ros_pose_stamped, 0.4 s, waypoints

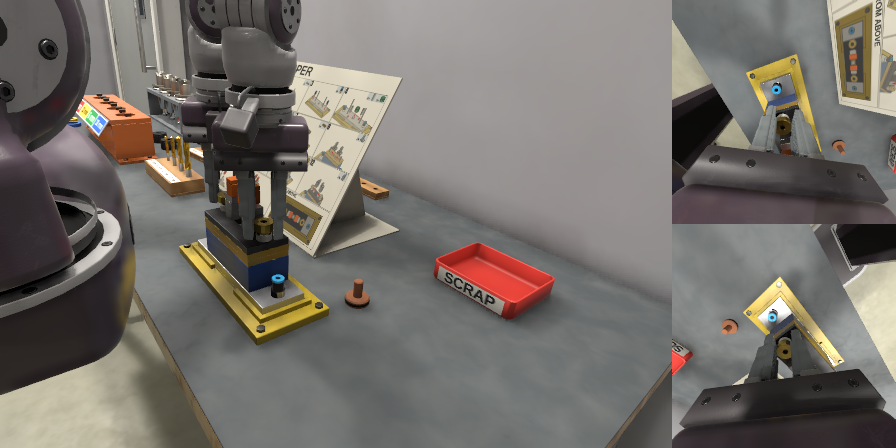R 292 -55 112, 1 0 -100, -87 48 0, 22. L 301 67 111, 0 0 -100, 88 -48 0, 23. Base. Camera 90 -442 317, 57 71 -42, 80 -60 6
right_pose: {position: {x: 0.2925, y: -0.0550, z: 0.1116}, orientation: {x: -0.508, y: 0.861, z: 0.000, w: 0.004}}
right_gripper: {position: 0.0220}
left_pose: {position: {x: 0.3012, y: 0.0667, z: 0.1113}, orientation: {x: -0.860, y: -0.510, z: 0.000, w: 0.003}}
left_gripper: {position: 0.0234}
base: {forward: 0.0000, left: 0.0000, turn_left: 0.000}

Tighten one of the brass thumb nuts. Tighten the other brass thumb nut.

right_pose: {position: {x: 0.2905, y: -0.0529, z: 0.1119}, orientation: {x: -0.406, y: 0.914, z: 0.001, w: 0.008}}
right_gripper: {position: 0.0000}
left_pose: {position: {x: 0.3032, y: 0.0645, z: 0.1106}, orientation: {x: -0.913, y: -0.409, z: 0.000, w: 0.003}}
left_gripper: {position: 0.0000}
